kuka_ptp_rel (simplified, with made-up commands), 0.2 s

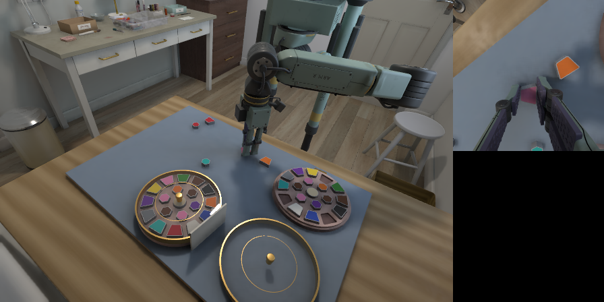R joints -70 98 76 134 74 95 159, 560 9 819, 0 0 -100, 70 71 0, 24. Torso joints 550. Base. Camera 1068 176 1257, -68 -32 -66, -47 88 7

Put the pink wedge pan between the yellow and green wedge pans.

PTP_REL {A1 -0.60, A2 0.94, A3 -1.98, A4 -0.73, A5 -2.01, A6 0.89, A7 -1.18}
GRIP(18.9)
